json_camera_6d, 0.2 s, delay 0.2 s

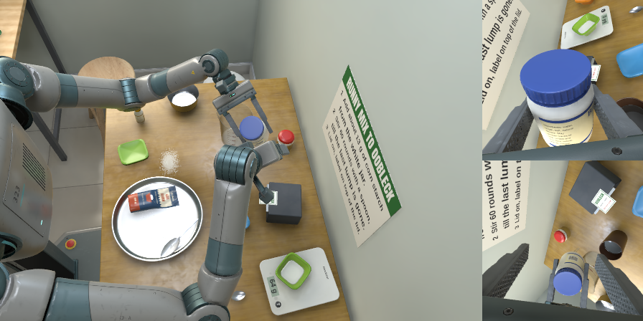R 66 -2 1007, 30 -4 95, -86 43 29, 100. L 50 -76 1203, 51 83 25, -86 49 11, 76. Base. Camera 1237, 6 -50 -87
{"right": {"position": [0.066, -0.002, 1.007], "rotation": [0.421, 0.902, -0.094, -0.856, 0.429, 0.287], "gripper": 0.100}, "left": {"position": [0.050, -0.076, 1.203], "rotation": [0.033, 0.269, -0.963, -0.862, 0.494, 0.108], "gripper": 0.076}, "base": [0.000, 0.000, 0.000]}

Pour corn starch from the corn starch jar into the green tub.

{"right": {"position": [0.081, -0.044, 1.094], "rotation": [-0.022, 1.000, -0.001, -0.970, -0.021, 0.244], "gripper": 0.100}, "left": {"position": [0.115, -0.041, 1.218], "rotation": [-0.003, 0.353, -0.936, -0.837, 0.511, 0.196], "gripper": 0.066}, "base": [0.000, 0.000, 0.000]}
